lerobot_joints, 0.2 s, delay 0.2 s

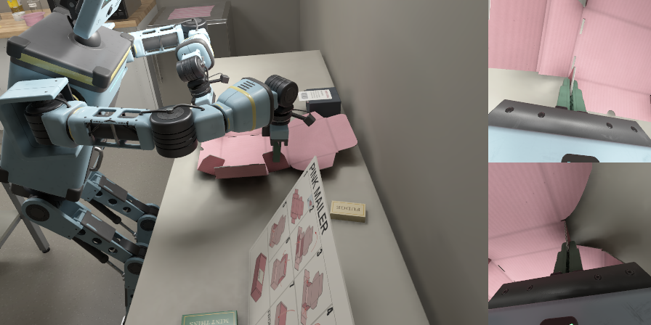R joints 118 23 -91 62 -86 93 -139, 623 -183 897, -10 1 -100, -3 -100 -1, 2. L joints 120 24 -94 119 73 -87 94, 446 48 899, 28 -1 -96, -2 -100 0, 2. Torso joints 385. Base. Camera 557 -1116 1537, -3 82 -57, 100 -3 -9
{"right_j1.pos": 117.7, "right_j2.pos": 23.1, "right_j3.pos": -90.6, "right_j4.pos": 62.1, "right_j5.pos": -86.4, "right_j6.pos": 92.8, "right_j7.pos": -139.4, "right_grip.pos": 2, "left_j1.pos": 119.6, "left_j2.pos": 23.7, "left_j3.pos": -94.1, "left_j4.pos": 118.5, "left_j5.pos": 73.0, "left_j6.pos": -87.3, "left_j7.pos": 94.4, "left_grip.pos": 2, "t1.pos": 384.6, "forward.pos": 0.0, "left.pos": 0.0, "turn_left.pos": 0.0}

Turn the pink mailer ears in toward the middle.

{"right_j1.pos": 118.1, "right_j2.pos": 29.2, "right_j3.pos": -91.1, "right_j4.pos": 76.1, "right_j5.pos": -91.8, "right_j6.pos": 86.6, "right_j7.pos": -131.8, "right_grip.pos": 3, "left_j1.pos": 117.4, "left_j2.pos": 21.5, "left_j3.pos": -90.6, "left_j4.pos": 102.7, "left_j5.pos": 88.8, "left_j6.pos": -89.5, "left_j7.pos": 80.3, "left_grip.pos": 3, "t1.pos": 384.3, "forward.pos": 0.1, "left.pos": 0.0, "turn_left.pos": 0.0}
